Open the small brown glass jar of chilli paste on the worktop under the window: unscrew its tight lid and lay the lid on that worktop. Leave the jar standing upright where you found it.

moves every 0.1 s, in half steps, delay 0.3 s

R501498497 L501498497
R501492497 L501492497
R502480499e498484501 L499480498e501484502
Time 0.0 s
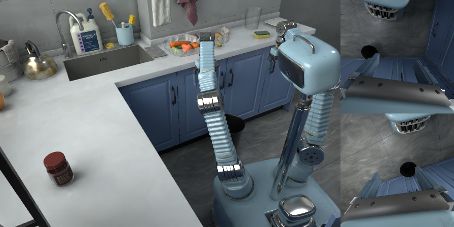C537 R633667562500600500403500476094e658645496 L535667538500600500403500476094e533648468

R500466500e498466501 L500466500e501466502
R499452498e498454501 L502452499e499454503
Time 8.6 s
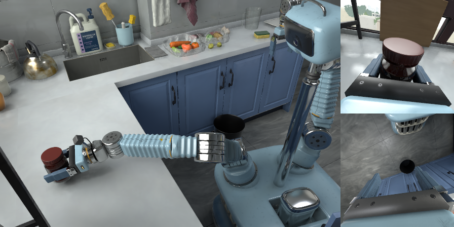C537 R633641562500600500403500476094e658619496 L389657393406514469469500595073e523642398

hold
hold
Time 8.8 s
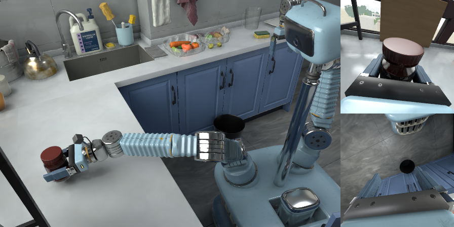C537 R633641562500600500403500476094e658619496 L389656393406514469469500595073e523642398

R499498498500502500489 L511496508501504502500
R494498497500506500500 L518496517501508502500
R486496494499512503500 L534494534498518501500
R478496493499516503500 L547494550498526501500
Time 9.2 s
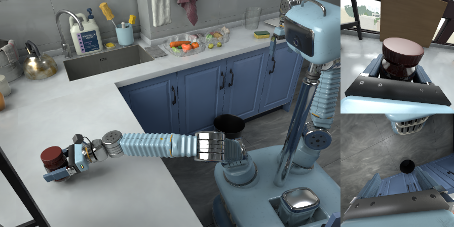C537 R633641562500600500403500476094e658619496 L389656393406514469469500595073e523642398

R473496492499522503500 L563494564496532502500
R467496488499526503500 L572494575497538504500
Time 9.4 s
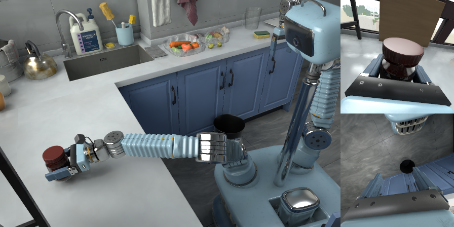C537 R632641562500600500403500477083e657619496 L390656394405514471471500596073e525642397

R462496488500528504500 L577494581497540504500
R462496488500528504500 L577494581497542504500
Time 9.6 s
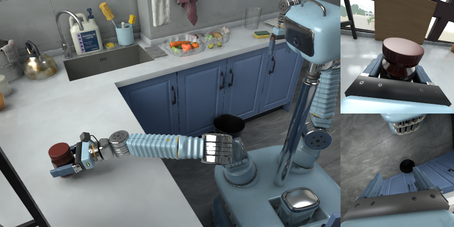C537 R630641561499600500402499483083e657619496 L395656399403513479479501598073e530642394

R462496488498528505500 L580494582496542502500
R462496488497528504500 L580494582496542502500
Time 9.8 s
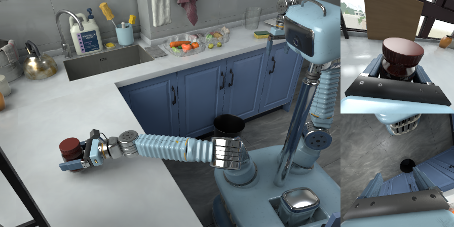C537 R627640560499600499400498492083e655619496 L401656406401512491491501600073e536643390

R462496488497526504500 L579494580496542502500
R460496489499526503500 L580494582497542504500
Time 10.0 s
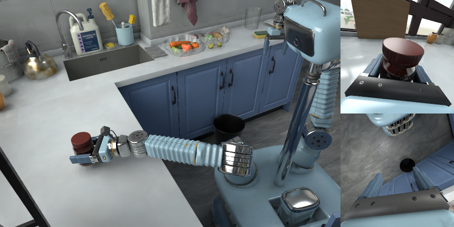C537 R623640559497600500400497501083e654619495 L409656414401511504505502600073e543645387

R462496488500526504500 L582494581497542504500
R462496488500528504500 L583496580497542504500
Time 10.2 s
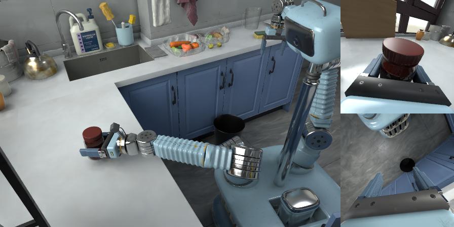C537 R619640558496600499401496511083e652619495 L416656423402511518518504598073e549646385

R463496490498528505500 L582496579496540502500
R463494490500528504500 L583496580496542502500
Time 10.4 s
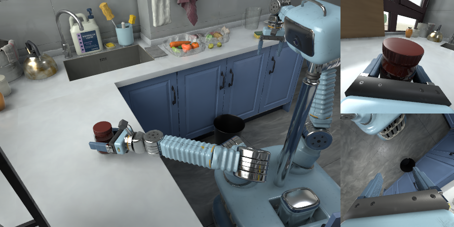C537 R615640557495600499402495520083e650619495 L424656431406510531532505595073e554647383

R462496488499528503500 L586496581496542502500
R462496488499528503500 L587494578497542504500e523500501
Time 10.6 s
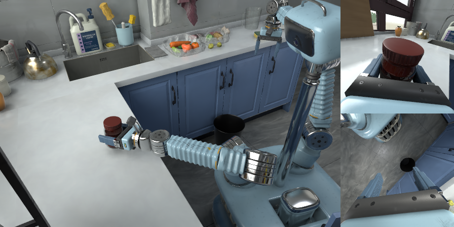C537 R611640556494600499405494529083e648619494 L432656439411509544545506589073e558648382

R462496488497528504500 L587494578497542504500
R462494488498528505500 L588494580497542504500
